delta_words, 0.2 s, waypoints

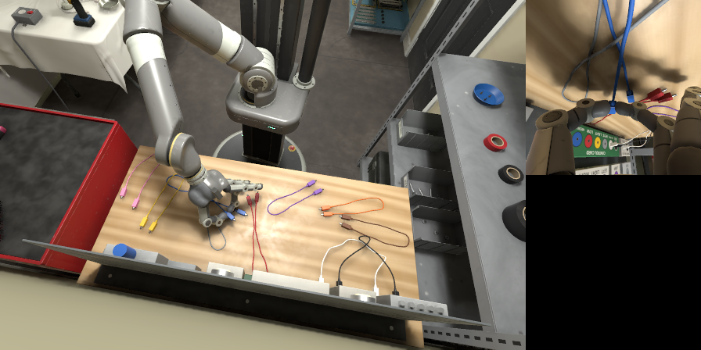R -81 781 262, 41 87 -29, 64 -4 76, 6, tips 0 -17 157, 30 119 162, 0 13 159, -30 126 156. Base. Camera 1666, 3 89 46, 100 -3 0

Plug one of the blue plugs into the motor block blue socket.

R left 9 up 10 near 8 cw 3 close 6t500521486i500503498m500467476r500499500 B500500500
